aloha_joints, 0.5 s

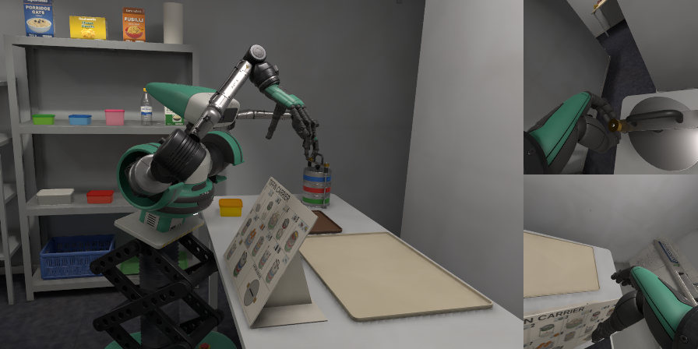R joints 130 37 -57 97 81 -115 55, 494 -136 1170, 0 0 -100, 100 0 0, 96, tips 15 -12 123, 21 106 124, 4 106 125, -13 107 122, -28 104 102. L joints 63 129 -57 86 93 -59 40, 286 768 964, 0 0 -100, -35 -94 0, 25, tips 15 -27 124, 24 -67 125, 6 -67 125, -10 -40 61, -22 -40 55. Torso joints 126. Base. Camera 866 -1206 1312, -38 90 -21, 92 39 3
[1.097, 2.251, -0.989, 1.495, 1.627, -1.030, 0.702, 0.26, 0.015, -0.027, 0.124, 0.024, -0.067, 0.125, 0.006, -0.067, 0.125, -0.010, -0.040, 0.061, -0.022, -0.040, 0.055, 2.264, 0.651, -0.997, 1.698, 1.412, -2.008, 0.954, 1.00, 0.015, -0.012, 0.123, 0.021, 0.106, 0.124, 0.004, 0.106, 0.125, -0.013, 0.107, 0.122, -0.028, 0.104, 0.102, 0.126, 0.000, 0.000, 0.000]

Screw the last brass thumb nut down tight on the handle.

[1.159, 2.244, -1.017, 1.477, 1.686, -0.998, 0.516, 0.06, 0.016, -0.039, 0.122, 0.023, -0.061, 0.124, 0.006, -0.061, 0.124, -0.010, -0.040, 0.063, -0.021, -0.039, 0.057, 2.266, 0.649, -0.997, 1.693, 1.411, -2.009, 0.952, 1.00, 0.015, -0.012, 0.123, 0.021, 0.106, 0.124, 0.004, 0.106, 0.125, -0.013, 0.107, 0.122, -0.028, 0.104, 0.102, 0.125, 0.000, 0.000, 0.001]
